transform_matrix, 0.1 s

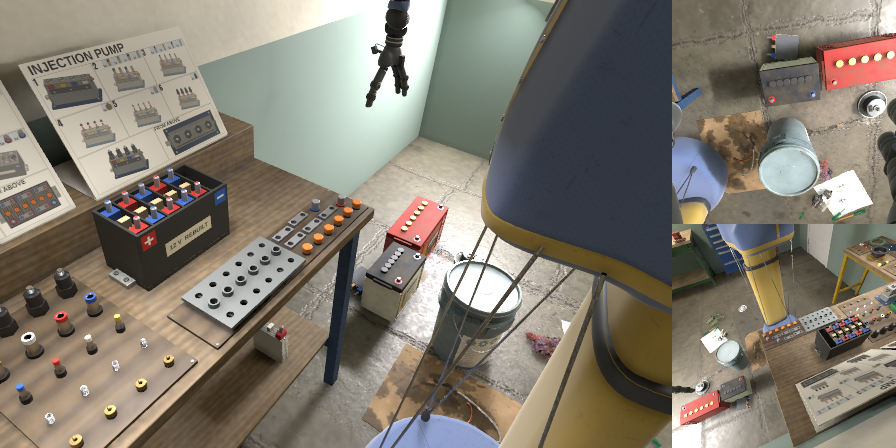R 613 -849 931, -1 0 -100, -33 -94 1, 152, tips 0 -92 176, 15 90 178, -15 90 178. Base. Camera 167 704 1565, 28 -74 -61, -91 -41 9
matrix: 0.942 -0.334 -0.013 0.613 -0.334 -0.942 -0.003 -0.849 -0.011 0.007 -1.000 0.931; gripper: 0.152; thumb: 0.000 -0.092 0.176; index: 0.015 0.090 0.178; middle: -0.015 0.090 0.178
base: 0.000 0.000 0.000

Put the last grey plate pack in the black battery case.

matrix: 0.942 -0.335 -0.013 0.612 -0.335 -0.942 -0.003 -0.849 -0.011 0.007 -1.000 0.925; thumb: 0.000 -0.091 0.177; index: 0.015 0.091 0.178; middle: -0.015 0.090 0.179
